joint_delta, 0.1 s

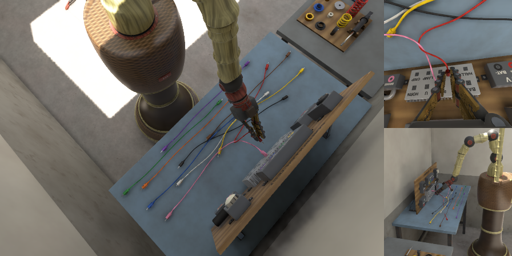R joints -23 15 80 70 21 -32 -5, 622 190 121, 71 9 -70, -10 99 3, 12. Torso joints 422. Base. Camera 679 -134 1046, -25 12 -96, 55 83 -4

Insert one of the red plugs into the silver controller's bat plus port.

R513562498439426502506488 B500500500
